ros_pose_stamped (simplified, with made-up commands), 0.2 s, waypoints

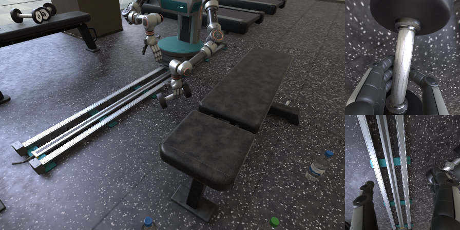R 522 105 331, 0 0 -100, 0 100 0, 126, tips 0 -75 145, 23 74 147, 0 74 147, -23 74 147. L 561 367 111, -1 1 -100, -51 -86 0, 0, tips 0 8 143, 23 -10 149, 0 -6 146, -23 -1 144. Base. Camera 1547 1081 935, -62 -46 -63, -61 79 2
right_pose: {position: {x: 0.5217, y: 0.1055, z: 0.3313}, orientation: {x: 0.000, y: -1.000, z: 0.001, w: 0.002}}
right_gripper: {position: 0.1261}
right_thumb: {thumb_x: 0.0000, thumb_y: -0.0753, thumb_z: 0.1451}
right_index: {index_x: 0.0230, index_y: 0.0736, index_z: 0.1467}
right_middle: {middle_x: 0.0000, middle_y: 0.0736, middle_z: 0.1467}
right_ring: {ring_x: -0.0230, ring_y: 0.0736, ring_z: 0.1467}
left_pose: {position: {x: 0.5615, y: 0.3669, z: 0.1113}, orientation: {x: -0.965, y: 0.262, z: 0.007, w: 0.002}}
left_gripper: {position: 0.0000}
left_thumb: {thumb_x: 0.0000, thumb_y: 0.0081, thumb_z: 0.1429}
left_index: {index_x: 0.0230, index_y: -0.0099, index_z: 0.1485}
left_middle: {middle_x: 0.0000, middle_y: -0.0056, middle_z: 0.1460}
left_ring: {ring_x: -0.0230, ring_y: -0.0012, ring_z: 0.1438}
base: {forward: 0.0000, left: 0.0000, turn_left: 0.000}

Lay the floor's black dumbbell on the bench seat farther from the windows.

right_pose: {position: {x: 0.5210, y: 0.1050, z: 0.3326}, orientation: {x: 0.000, y: -1.000, z: 0.000, w: 0.000}}
left_pose: {position: {x: 0.5659, y: 0.3655, z: 0.1443}, orientation: {x: -0.965, y: 0.262, z: -0.001, w: 0.001}}
left_thumb: {thumb_x: 0.0000, thumb_y: -0.0139, thumb_z: 0.1291}
left_index: {index_x: 0.0230, index_y: 0.0096, index_z: 0.1385}
left_middle: {middle_x: 0.0000, middle_y: 0.0086, middle_z: 0.1391}
left_ring: {ring_x: -0.0230, ring_y: 0.0087, ring_z: 0.1396}
